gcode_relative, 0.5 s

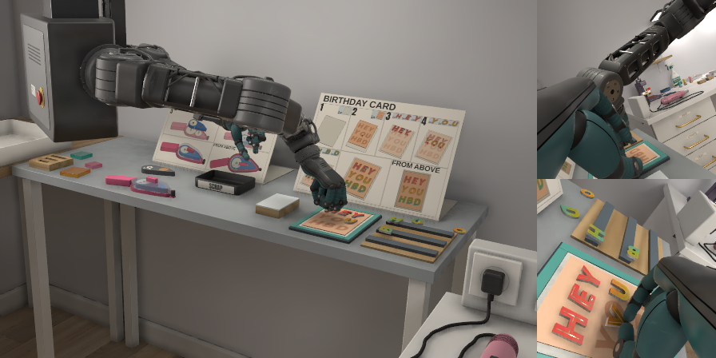R 520 -357 890, 1 0 -100, 33 -95 1, 0, tips 18 35 106, 19 54 108, 7 45 63, -10 43 56. L 410 -147 1002, -9 -67 -74, -25 73 -64, 12, tips 15 -28 125, 15 -66 126, 6 -44 74, -10 -40 66. Base. Camera -364 -1582 1435, 48 83 -30, 87 -49 3

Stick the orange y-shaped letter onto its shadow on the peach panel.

T1 G91 G1 X-7.5 Y13.5 Z-10.0 A-0.1 B0.0 C1.3 S0.0
T2 G91 G1 X0.0 Y0.0 Z0.0 A0.0 B0.0 C0.0 S11.5
